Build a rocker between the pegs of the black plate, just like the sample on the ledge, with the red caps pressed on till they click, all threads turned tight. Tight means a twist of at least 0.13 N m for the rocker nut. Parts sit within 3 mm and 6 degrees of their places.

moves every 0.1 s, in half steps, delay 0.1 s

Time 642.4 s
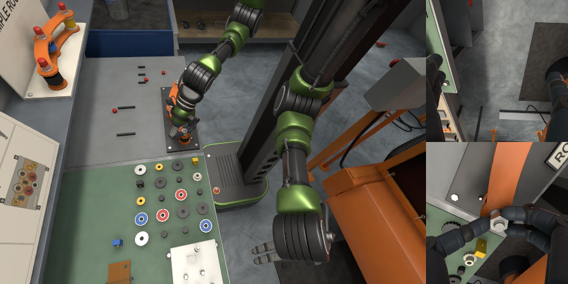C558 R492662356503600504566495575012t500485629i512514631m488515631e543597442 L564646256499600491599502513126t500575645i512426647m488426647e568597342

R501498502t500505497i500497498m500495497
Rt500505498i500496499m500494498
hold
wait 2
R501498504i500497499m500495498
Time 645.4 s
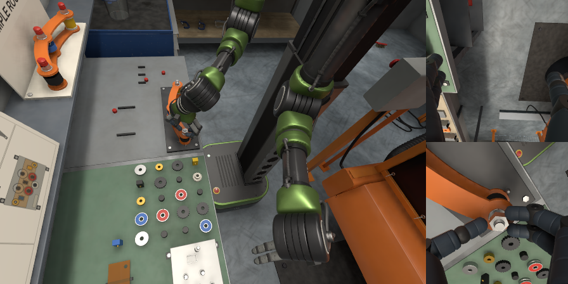C558 R492662356506600499596494471020t500481628i512517630m488518630e539596431 L564646256499600491599502513126t500575645i512426647m488426647e568597342

R502498501498374501500t500501502i500500501m500499501
R501498502498376501500t500501500i500498500m500499500
R499498502498380501500t500502500m500498500
R500498500496418501500t500505500i500495500m500495500
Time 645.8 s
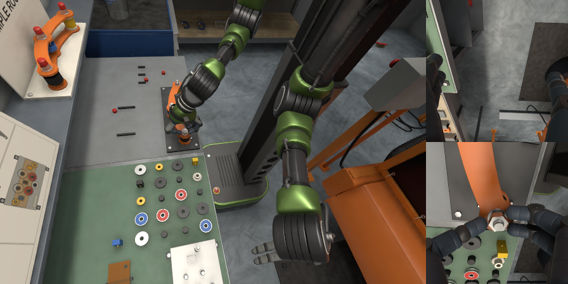C558 R492662356505600504587493548020t500481629i512518631m488518631e542597440 L564646256499600491599502513126t500575645i512426647m488426647e568597342

R500498500496466501500
R501500502498528499500t500501500i500499500m500499500
R501500504500578500500t500504497i500497498m500497498
R501500502500610500500t500508494i500494496m500494496
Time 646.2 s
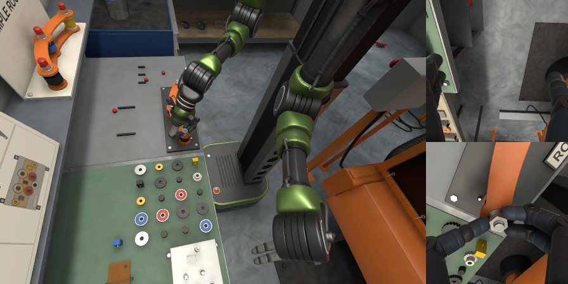C558 R492662356504600504570495571014t500484630i512514631m488515631e543597442 L564646256499600491599502513126t500575645i512426647m488426647e568597342

R501498502499624502500
R501498502499628502500t500508495
R501496502501628502500m500495498
R501496502502628501500t500509496i500494498m500494498
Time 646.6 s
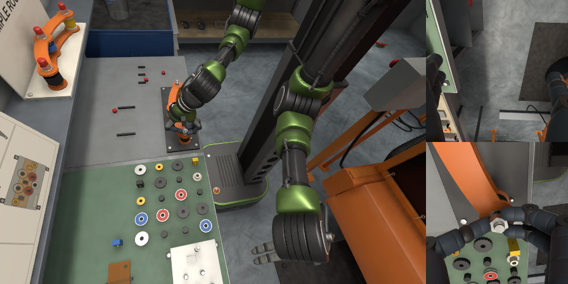C558 R492662356506600500600494507010t500486628i512512629m488514629e541596436 L564647256499600491599502513126t500575645i512426647m488426647e568597342

R501496502502628501500
R501496502502628501500m500493497
R502496501502626501500t500507496i500495498m500494497
R502496501502592501500t500503498i500498499m500497499
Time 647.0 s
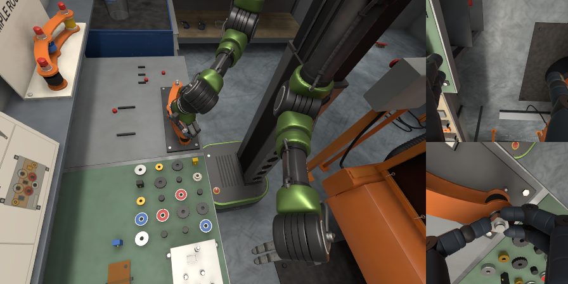C558 R492662356504600495574494433009t500487628i512512629m488514630e537594426 L564646256499600491599502513126t500575645i512426647m488426647e568597342

R499496502502542499500t500499500i500501500m500501500
R499496502501478498500t500498500i500502500m500502500
R502498501501422498500t500498500i500503500m500503500
R502498501501388498500t500497500i500503500m500504500
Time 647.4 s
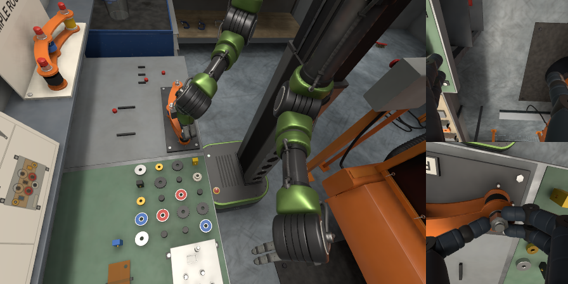C558 R492662356502600495544495411012t500485628i512513630m488515630e534593422 L564647256499600491599502513126t500575645i512426647m488426647e568597342

R501498502500376500500
R501498502500374500500t500498499
R501500502499372502500m500500499
R502500501498372501500
